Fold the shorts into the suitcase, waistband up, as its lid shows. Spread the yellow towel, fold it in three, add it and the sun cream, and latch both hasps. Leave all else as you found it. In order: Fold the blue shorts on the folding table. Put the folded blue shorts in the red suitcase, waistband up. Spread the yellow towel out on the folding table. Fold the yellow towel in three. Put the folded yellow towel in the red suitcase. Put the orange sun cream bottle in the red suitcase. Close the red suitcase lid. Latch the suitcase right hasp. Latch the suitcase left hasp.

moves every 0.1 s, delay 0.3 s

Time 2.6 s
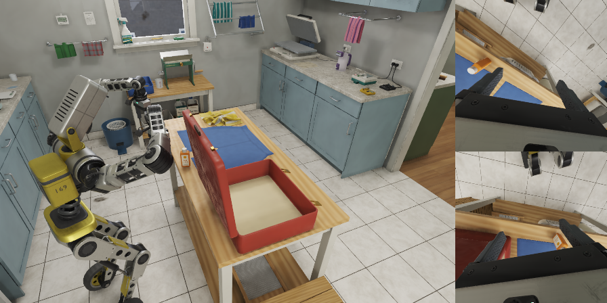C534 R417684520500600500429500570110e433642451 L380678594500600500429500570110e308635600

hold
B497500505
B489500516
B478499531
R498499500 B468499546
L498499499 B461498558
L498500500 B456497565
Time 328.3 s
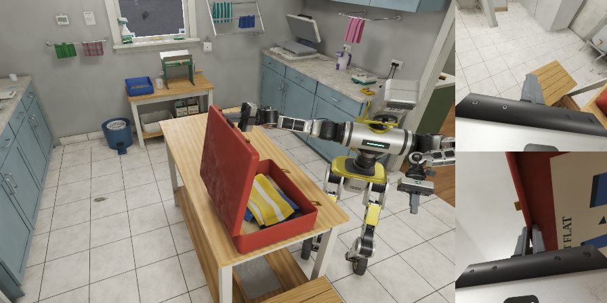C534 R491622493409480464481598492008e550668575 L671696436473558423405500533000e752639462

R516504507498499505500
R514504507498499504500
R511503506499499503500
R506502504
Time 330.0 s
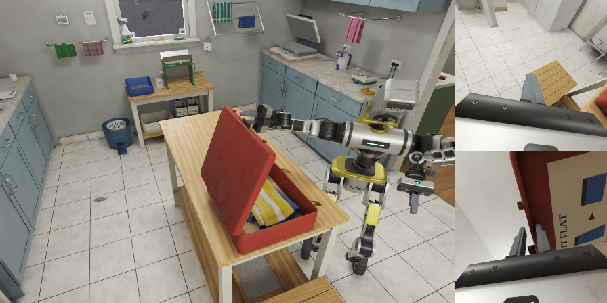C534 R507626500410478463479598492021e551674583 L671696436473558423406500533000e752639462

R512507505503500494500
R512507504502500495500
R510507505501500495500
R509505504501500496500
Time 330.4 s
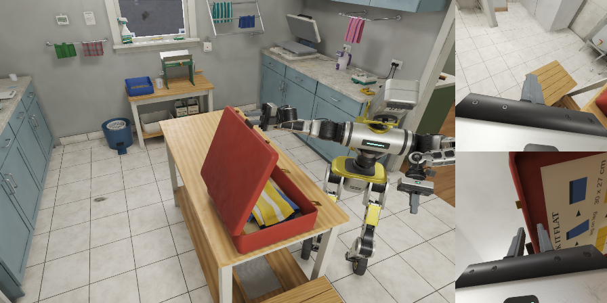C534 R513629502408490463491600496026e551673582 L671696436473558423406500533000e752639462

R506504503501500498500
R504503501
R502502501
hold
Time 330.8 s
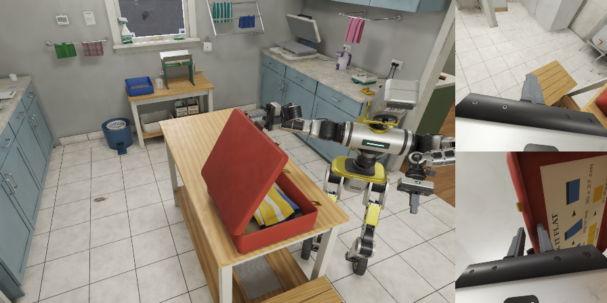C534 R518632505407498462498600499026e551673583 L671696436473558423406500533000e752639462

R500500500
hold
hold
R500499498
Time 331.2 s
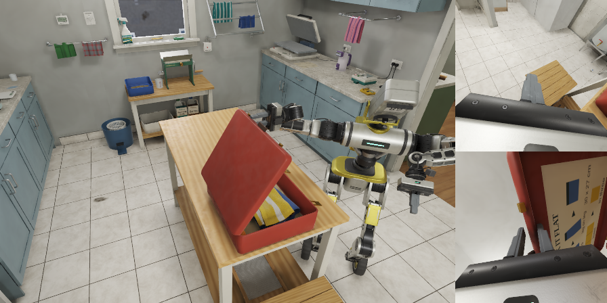C534 R518632505407498462498600499026e551673583 L671696436473558423406500533000e752639462

L499500500 B500500498
R501500497 B499500497
R501500498 L498500500 B499500496
R501500497500499500500 L498500501500501500500 B499500495
R500499495 L498500500 B499500493
R501499494500499500500 L498500500 B498500492
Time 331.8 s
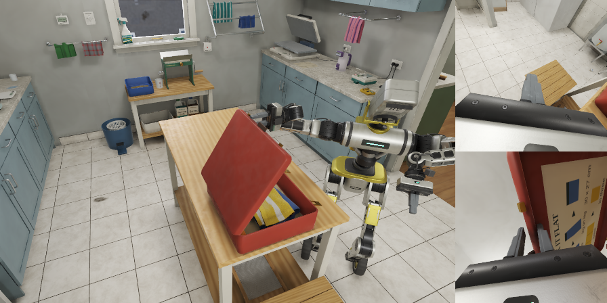C534 R519632505407498463498600499026e551673583 L670696436473558423406500533000e750639462

R501499493500499500500 L498500501 B498500492
R502499491500498500500 L498500501500501500500 B498500491
R502499489 L498500500 B498500489
R503499488500498500500 L498500500 B497500488
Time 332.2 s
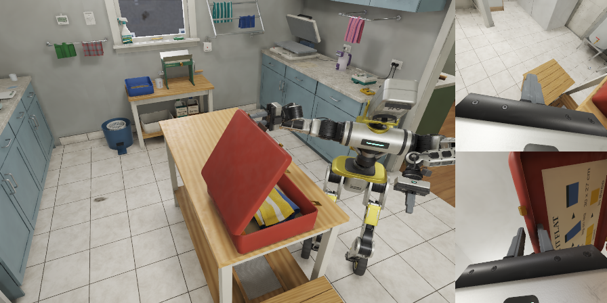C534 R518632506407498463499600499026e552672585 L667696437470558424407500536000e748639460

R503500487 L498499501 B497500487
R503499486500498500500 L498499501 B497500486
R503499483500497501500 L498500500500501500500 B497500485
R503499482500497501500e499491493 B497500484
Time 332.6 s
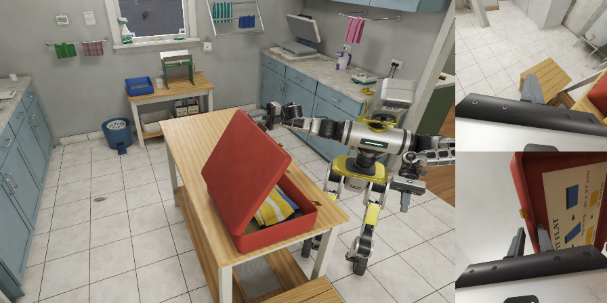C534 R517632508407499464499600499026e553669588 L662696439467558425409500541000e744638459

R504500481500497500500 L499500501 B496500484
R504499480500497500500 B496500483
R505500479500497500500 L499500501 B496500482
R504499478500497500500 L499500500 B496500481
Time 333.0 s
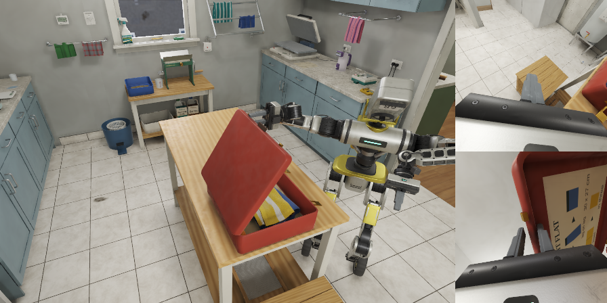C534 R517632509407498465498600499026e554666591 L656696441463558427411500546000e740638457

R504499477500496500500 L498500501500501500500 B496500480
R504499476500496500500 B496500479
R505500475500496500500 B495500479
R505500474500496500500 L499500500 B495500479
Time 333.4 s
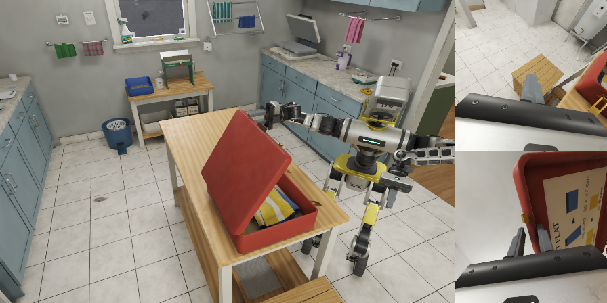C534 R517632510406498465498600500026e555663593 L651696444459558429414500550000e735638456

R506499473500496500500 B495500478
R505499471500496500500 B495500477
R505499471500496500500 L499500501 B495501477
R506500471500495500500e499490482 B495501477
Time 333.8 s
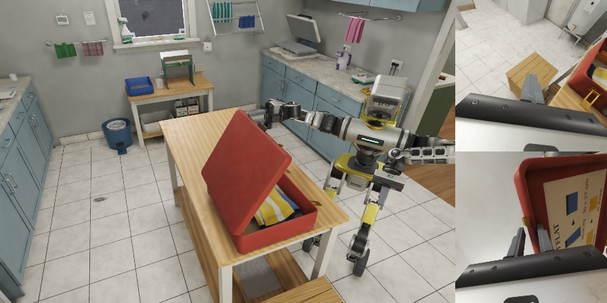C534 R516632511406498466499600499026e558658596 L643696449453558433418500557000e728638454

R506500470500495501500 L500500500500501500500 B495500476
R506499470500495500500 L499500500 B495500476
R505499470500495500500 L499500501 B495500476
R505499469500495500500 B495500476
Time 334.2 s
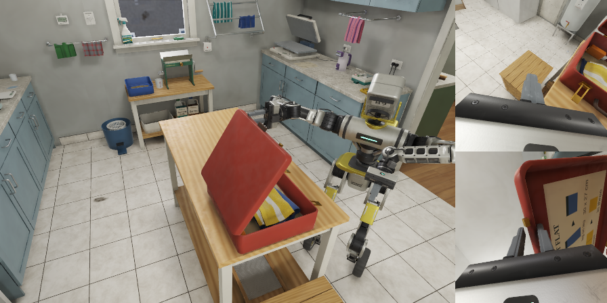C534 R516632511406498466498600499026e561655599 L636696454448558437423500563000e721638452

R506500469500496500500 B494500475
R506500469500496500500 B494500475
R506500469500495500500e501493480 B495500476
R506499468500495501500 B495500476
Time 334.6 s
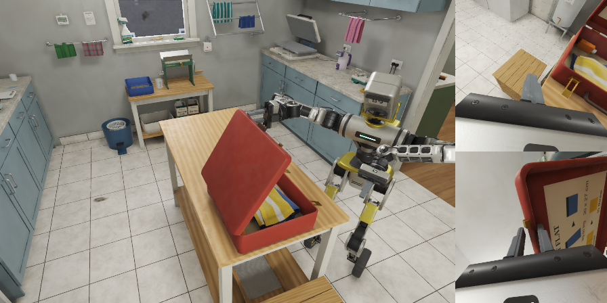C534 R516632512406499466499600499026e564653600 L630696459444558441427500569000e716638452

R506499468500495501500 B495500476
R506500468500495500500 B495500476
R506500469500495500500 B495500476
R506500469500495500500 B495500476
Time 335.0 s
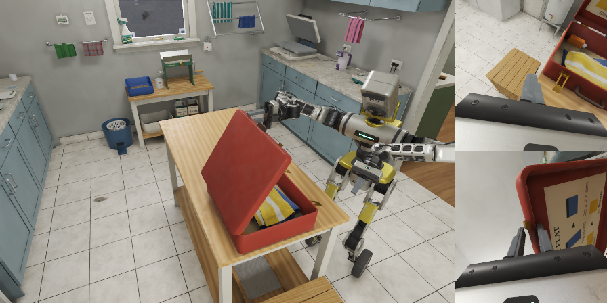C534 R516632512406498467498600500026e569650601 L623696466439558445433500575000e707638452

R505500470500495500500 B495500477
R505500469500495500500e502495479 L501500499 B495500477
R506500470500495500500 B495500477
R506499470500495500500 B495500478
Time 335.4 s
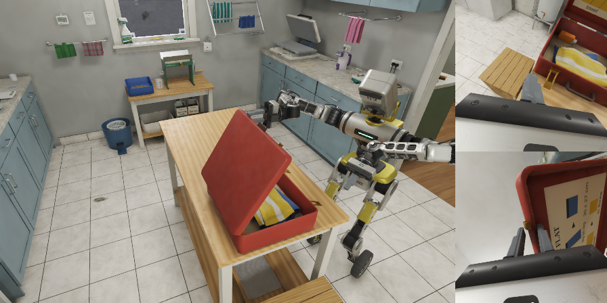C534 R515632512406498466498600499026e573649601 L618696473435558450439500579000e700638452

R506499471500496500500 L501500500 B495500479
R506499471500496500500 L502500499500499500500 B495501479
R506499471500495501500 B496501480
R507499472500495501500 L501500499 B496500481
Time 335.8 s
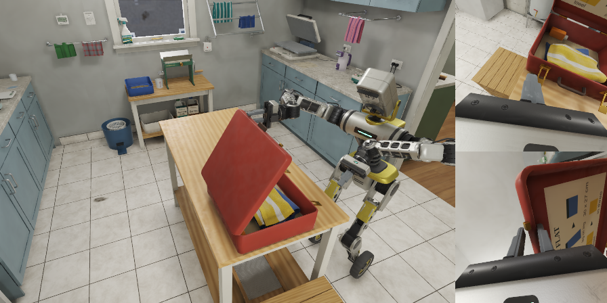C534 R515633512406499467499600500026e578648601 L613696479432558455445500583000e695638453

R506499474500496500500 B496500482
R505499475500496500500e504497481 L501500500 B496500482
R505499475500496500500e504497482 L502500499 B496500483
R505499477500497500500e504499483 B496500484
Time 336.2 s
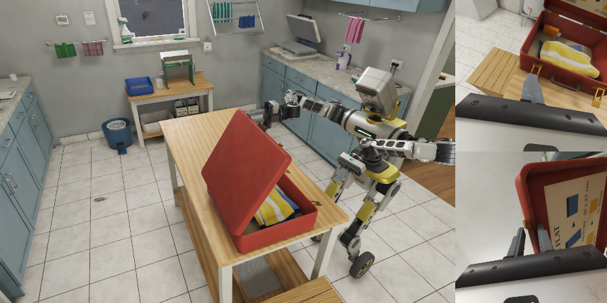C534 R516632512406498466498600500026e583648599 L610696484430558458449500586000e690638453

R506500478500497500500e504500485 L501500499 B497500485
R506500479500497500500 L501500498500499500500 B497500486
R504499480500497500500 L501500498 B497500486
R504499481500497500500 L502500499 B497500487
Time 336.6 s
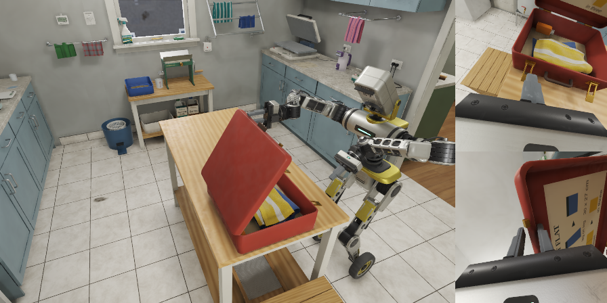C534 R516632511406499466499600500026e587647598 L608696489428558462453500588000e686638454

R504499483500497501500 L502500499 B498500489
R505500483500497501500 L502499499 B498500490
R504500484500497500500 L501500498500499500500 B498500491
R503500486 L501500498 B498500492
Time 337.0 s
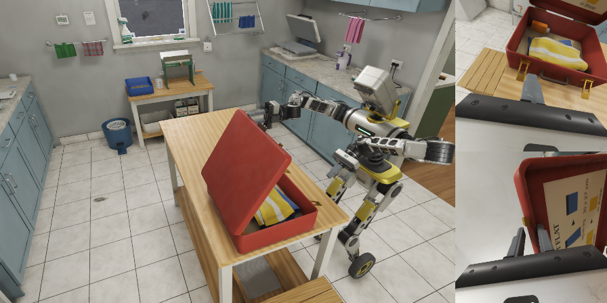C534 R516632510406498465498600500026e591648596 L607696492427558464456500590000e683639455

R503499488500498500500 L501500499 B499500493
R503500489 L502500498 B499500494
R503499491500499500500 L502500498 B499500495
R503500492500499500500 L502500498500499501500 B499500497
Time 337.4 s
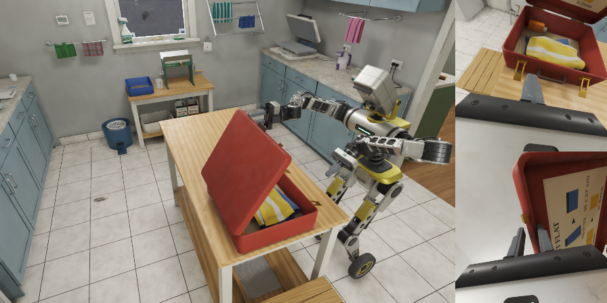C534 R517632509407498464498600500026e593648594 L606696494426558465458500591000e681639455

R502499494 B499500498
R502499494500499500500 L502500498
R502499496
R502499497 L501499499
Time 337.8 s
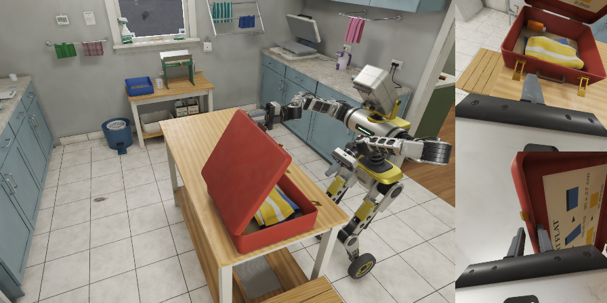C534 R517632508407499464499600500026e595649593 L606696495426557465458500591000e681639455

R502499498 L501500499500499500500
hold
hold
hold
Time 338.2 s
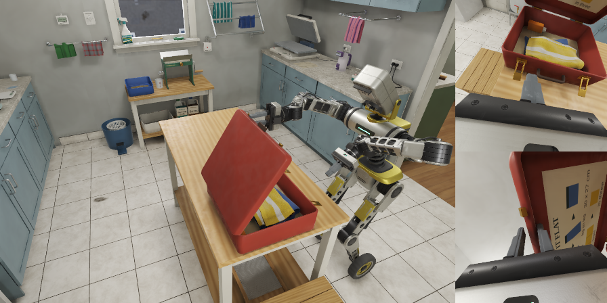C534 R518632506407499464499600500026e595649592 L606696494426557465457500590000e681639455

R505502501500499500503
R509504502500498500504
R510506504500499499500
R510506505
R512507505
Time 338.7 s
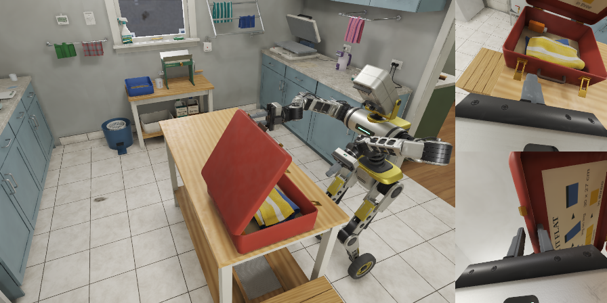C534 R519633506407499463499600500030e594649594 L606696494426557465457500590000e681639455

R513508506500500499504
R513508506501500499500
R513509506501500499500
R514510506500500499500
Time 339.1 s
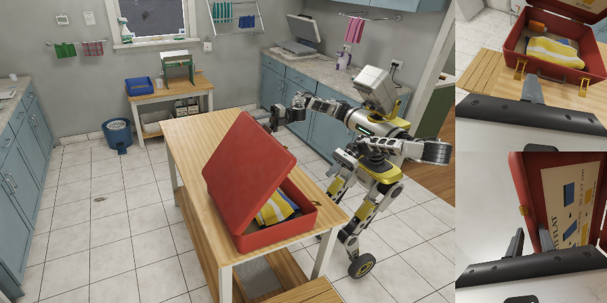C534 R523636508407500462500600500030e593649597 L606696494426557465457500590000e681639455

R515511506500500499504
R515512506501500499500
R515514506501500498500
R515515506e499500508
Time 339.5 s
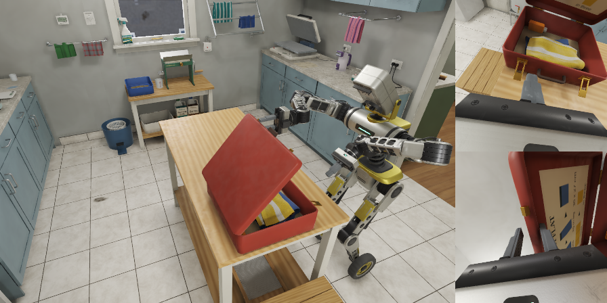C534 R530641511408501462501600500039e591650603 L606696494426557465457500590000e681639455

R514516506500500499500
R514517506501500499500
R514518506501500498503
R514518506
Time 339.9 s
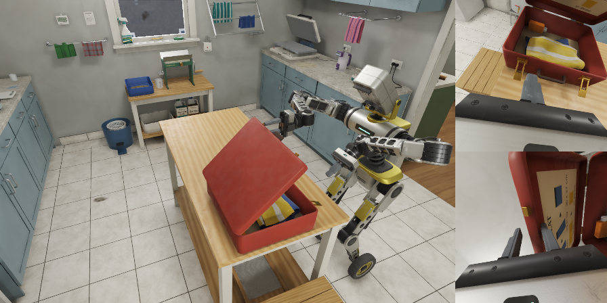C534 R536648513408504462503600502039e591651607 L606696494426557465457500590000e681639455

R513519505501500498500
R513520505
R512521505
R511522504500500499500
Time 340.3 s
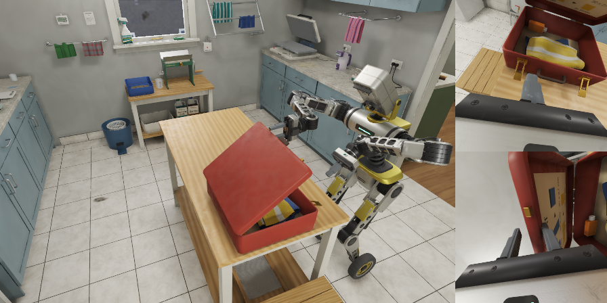C534 R542656516408506462505600502042e589654609 L606696494426557465457500590000e681639455

R511522504501500498500e498506502
R510522504501500498500e499504501
R509522504
R509523504501500498500
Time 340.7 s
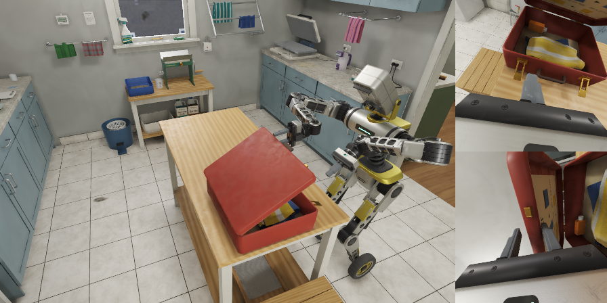C534 R548666518408508462508600503042e588658611 L606696494426557465457500590000e681639455

R508522503
R507522503500501499500
R507522503500500499500
R506521502501500498500
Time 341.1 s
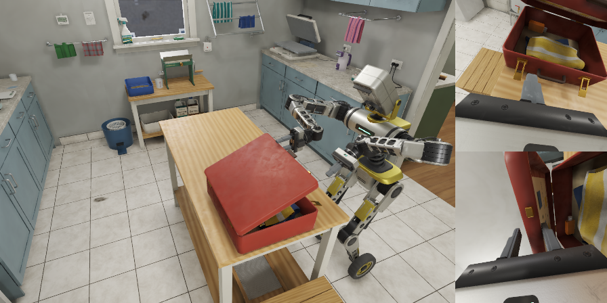C534 R552676520408511462510599505042e587661611 L606696494426557465457500590000e681639455

R505521502e499506498
R505521502501500499500
R505519502
R505519502500500499500
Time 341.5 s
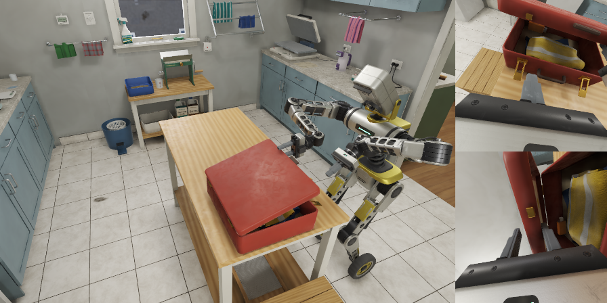C534 R555685521408513463512599505042e587666610 L606696494426557465457500590000e681639455

R505518502500500499500
R505517501501500499500
R504516501501500499503
R504514501
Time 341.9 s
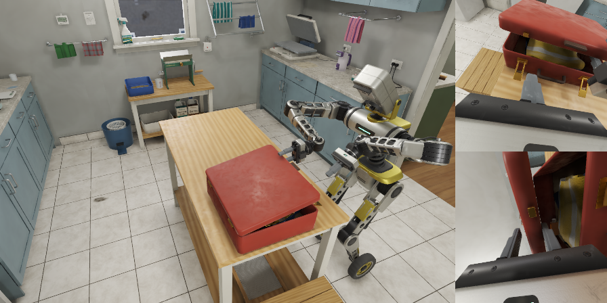C534 R557694522408515463514599505042e586670610 L606696494426557465457500590000e681639455

R503513502500500499500
R503512501
R502511501500500499500e500501499
R501506501e500500500
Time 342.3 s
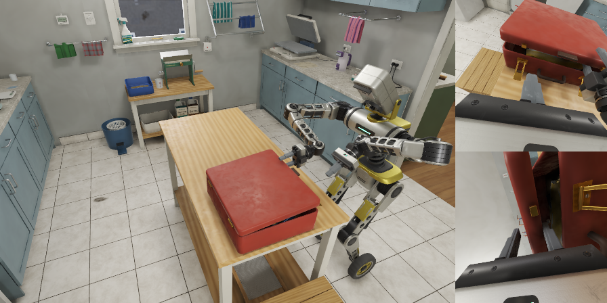C534 R558701522409516463515599506045e586674609 L606696494426557465457500590000e681639455

hold
R500500500
hold
R501500500
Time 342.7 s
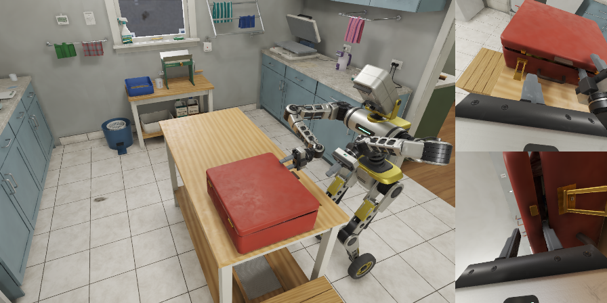C534 R559705523409517463516599506045e586675609 L607696494426557465457500590000e681639455

R503500501
R505499502
R507498503
R509498504
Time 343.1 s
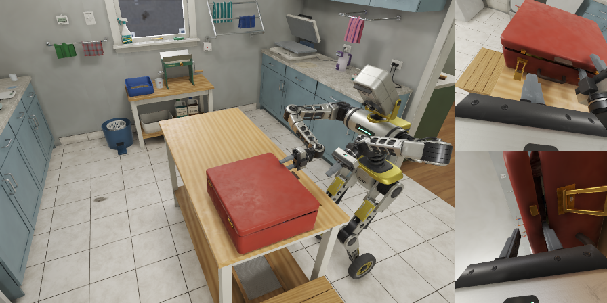C534 R559705523409517463516599506045e586675608 L606696494426557465457500590000e681639455

R510498504
R510498504
R511497505
R511498505
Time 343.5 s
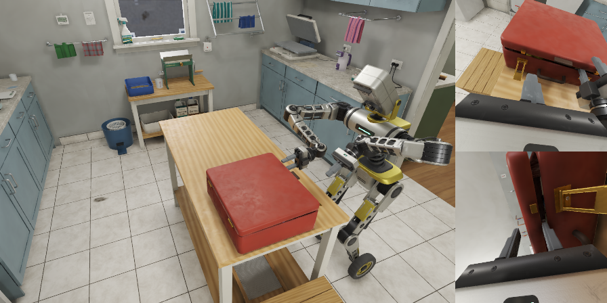C534 R563705524409517463516599506045e586675609 L606696494426557465457500590000e681639455

R507499503
hold
hold
hold
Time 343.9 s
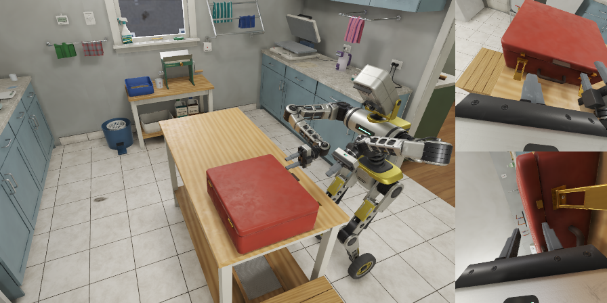C534 R567703526409517463516599506045e586675609 L607696494426557465457500590000e681639455

R504502502501500499492 L494498500
R509504504502500497484e500498498 L488497499501500499500
R512506505502500496500e500498499 L484497499501501498500e497498501
R513507506501500496493 L482497499501501497500
R513508507501500496500 L481497499
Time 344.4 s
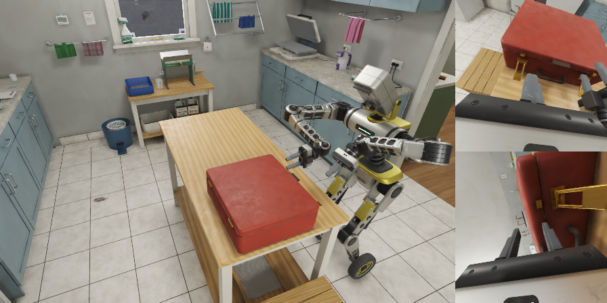C534 R568704527409519463517598507029e586675609 L605695494426557465457500590000e680639455

R512508508502500496493 L480497499501501498500
R513510509502500495500 L480498499501501497500
R512511509502500494494 L479498499501501497500
R511512509502500494500 L478498499502501497500
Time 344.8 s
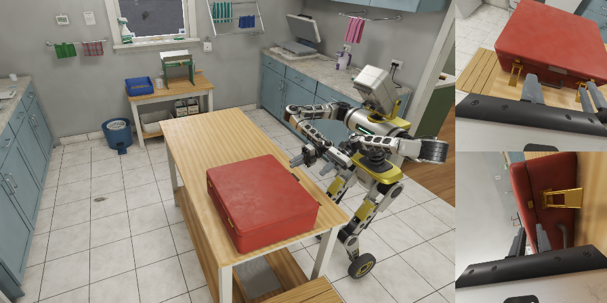C534 R573707529410524463522597509022e586675609 L598694493428560466458500591000e678638457

R511513509503500495492 L479499499502501497500
R510515510503500495500 L480499499501501497500
R509517511502500494500 L480499499501501497500
R508517512502501493500e500504506 L480500499502501497500
